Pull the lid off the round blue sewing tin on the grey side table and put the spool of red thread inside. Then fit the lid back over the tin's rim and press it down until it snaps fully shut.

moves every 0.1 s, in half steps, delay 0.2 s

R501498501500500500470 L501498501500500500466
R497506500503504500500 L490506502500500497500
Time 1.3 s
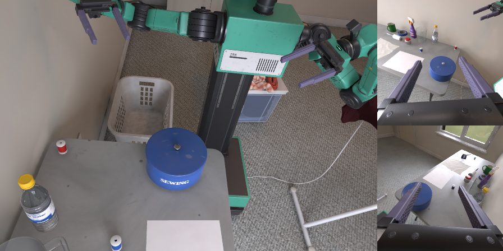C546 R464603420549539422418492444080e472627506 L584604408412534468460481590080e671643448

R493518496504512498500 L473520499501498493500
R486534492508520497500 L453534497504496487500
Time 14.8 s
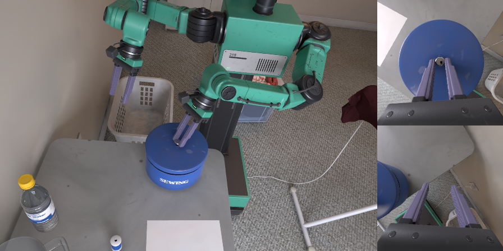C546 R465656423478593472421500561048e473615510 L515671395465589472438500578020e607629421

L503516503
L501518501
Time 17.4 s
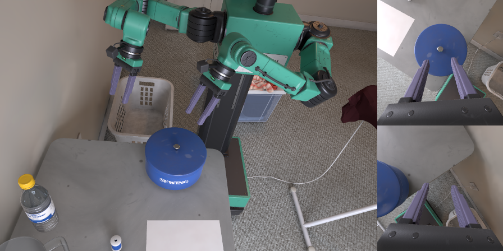C546 R465656423478593472421500561048e473615510 L525649403464589472438500578046e614622418

L501498501
hold
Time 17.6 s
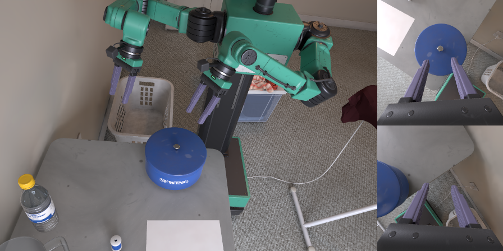C546 R465656423478593472421500561048e473615510 L525649403464589472438500578046e614622418

hold
hold
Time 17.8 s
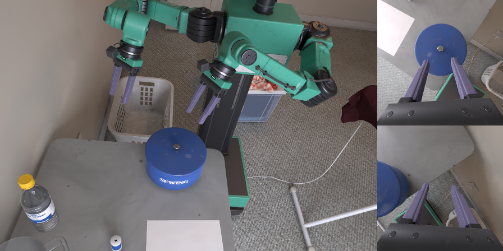C546 R465656423478593472421500561048e473615510 L525649403464589472438500578046e614622418

hold
hold
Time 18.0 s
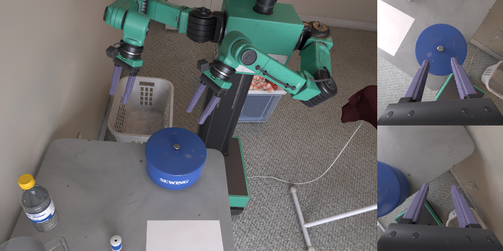C546 R465656423478593472421500561048e473615510 L525649403464589472438500578046e614622418

hold
hold
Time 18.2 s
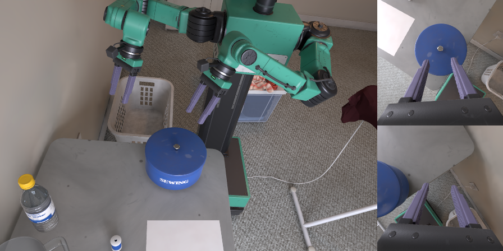C546 R465656423478593472421500561048e473615510 L525649403464589472438500578046e614622418

done
